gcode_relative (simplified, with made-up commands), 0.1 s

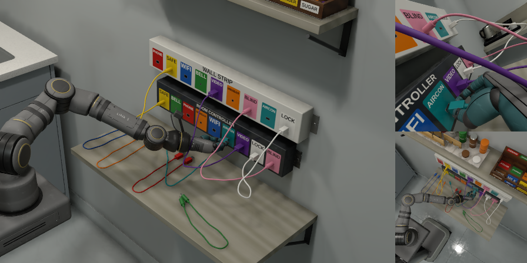R 648 -239 137, 98 -4 -22, -5 -100 -5, 1, tips 8 31 102, 13 52 106, 5 38 53. Base. Camera -462 -1205 1139, 60 58 -55, 71 -70 3

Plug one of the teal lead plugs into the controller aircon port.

G91 G1 X0.0 Y0.0 Z0.0 A0.0 B0.0 C0.0 S0.0
M100 (thumb) -1.9 -1.3 0.1
